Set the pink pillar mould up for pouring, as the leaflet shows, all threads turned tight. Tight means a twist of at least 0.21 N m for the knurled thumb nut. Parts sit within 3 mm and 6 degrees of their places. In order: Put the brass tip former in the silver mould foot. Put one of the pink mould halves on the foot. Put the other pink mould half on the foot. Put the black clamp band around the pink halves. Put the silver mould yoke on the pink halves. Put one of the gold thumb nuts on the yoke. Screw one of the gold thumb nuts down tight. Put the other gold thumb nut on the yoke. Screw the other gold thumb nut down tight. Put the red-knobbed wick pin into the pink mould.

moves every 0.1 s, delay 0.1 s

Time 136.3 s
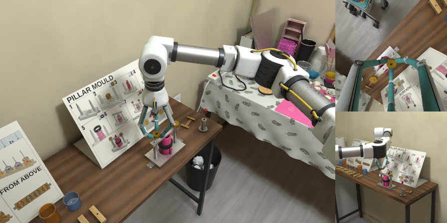C541 R494660408501600500411501546023t500482699i516509699m485509699e582597411

hold
hold
R501499499
hold
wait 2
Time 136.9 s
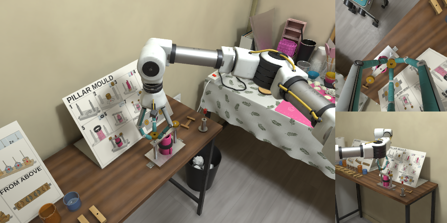C541 R493661408500600500411500545023t500482699i516509699m485509699e582597411

R500499498500499500500
R500500499
R500501499
R501502499
R501503498
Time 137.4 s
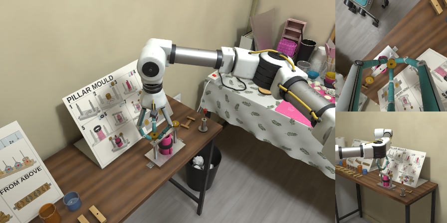C541 R493662408500600500410500544023t500482699i516509699m485509699e582598411

R501504498
R501505498
R500505499
R501505499
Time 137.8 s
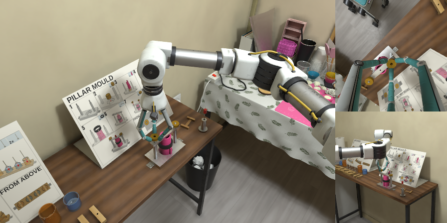C541 R493664408500600500410500544023t500482699i516509699m485509699e582599411

R500504499
R501503498
R500502498t500514496i480488492m519487492
hold
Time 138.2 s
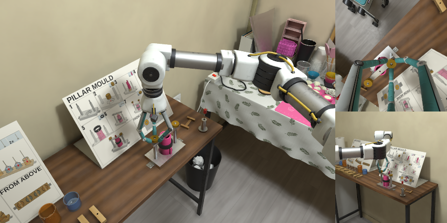C541 R493666408500600500410500544023t500482699i516509699m485509699e582599411

hold
R501500498500511500500e500498500
R501500498500525500500
R501500498500543500500
R501500498500557500500
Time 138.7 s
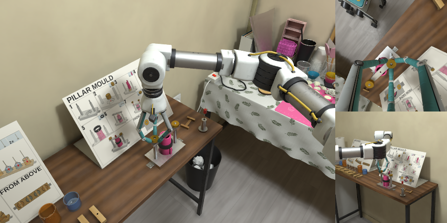C541 R493666408500600500419500558023t500482699i516509699m485509699e582598411

R501500498500566500500
R500500498500569500500
R500500498500570500500
R500500498500570500500
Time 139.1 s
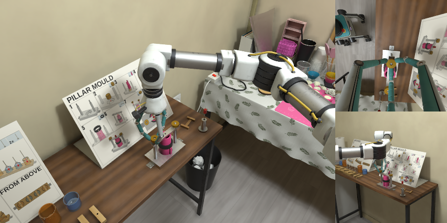C541 R493666408500600500481500598023t500482699i517509699m485509699e582599411

R500500498500570500500e500500500
R500500498500570500500
R500500498500570500500
R500500498500570500500
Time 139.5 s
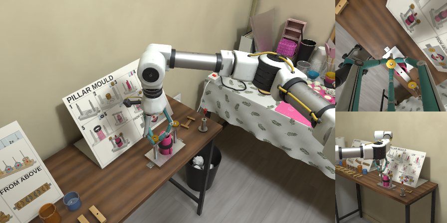C541 R493666408500600500559500580023t500482699i517509699m485509699e582599411

R500500498500570500500
R500500498500570500500
R500500499500570500500
R500500499500570500500
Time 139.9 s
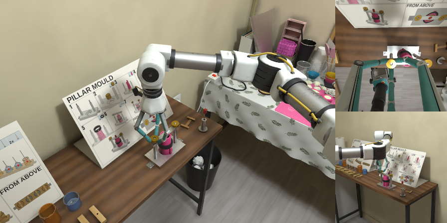C541 R493666408500600500599500511023t500482699i517509699m485509699e582600411

R500500499500570500500i479490492e500500500
R500500499500571500500
R500500499500571500500
R500500499500570500500
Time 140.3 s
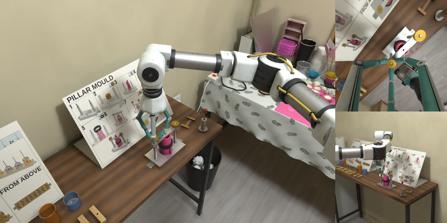C541 R493666408500600500575500434023t500482699i517509699m485509699e582600411

R500500499500570500500
R500500499500570500500
R501500499500570500500
R501500499500570500500
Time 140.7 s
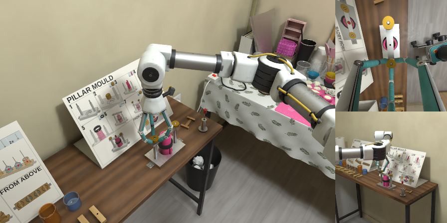C541 R493666408500600500502500400023t500482699i517509699m485509699e582601411

R501500499500570500500
R501500499500570500500e499501500
R501499499500570500500
R501499499500567500500
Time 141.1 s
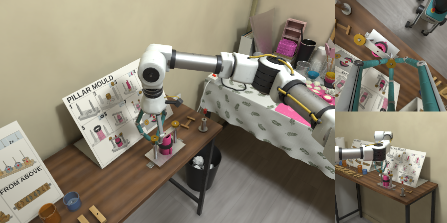C541 R493666408499600500428500430023t500482699i516509699m485509699e582601411

R501500499500547500500
R501500499500525500500
hold
hold
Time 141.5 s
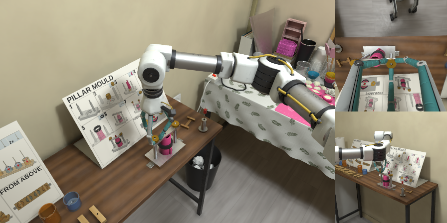C541 R493666408500600500403500475023t500482699i516509699m485509699e582602411

hold
Rt500510497i484492494m515489494
Rt500504499i495497498m505496498
Rt500499500i501500500m499500500
Rt500499500i501501500m499501500
Rt500498500i501501500m499501500
Rt500498500i502501500m498501500
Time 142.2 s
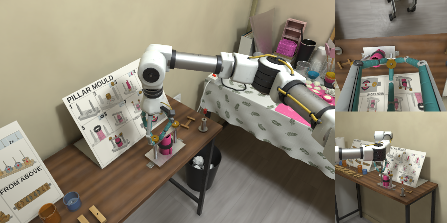C541 R493666408500600500403500476028t500480699i518510699m483510699e582602411

Rt500497500i502501500m498501500
Rt500498500
R500498498500498500500m498501500
R500498498500488500500t500499500
R500498498500475500500
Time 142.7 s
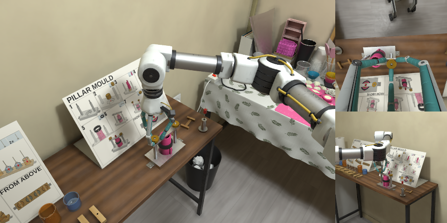C541 R493666408500600500403500475033t500477699i520512699m480512700e582602411

R500498499500457500500m499500500
R500498499500442500500
R500498498500433500500e499498500
R500498498501430500500
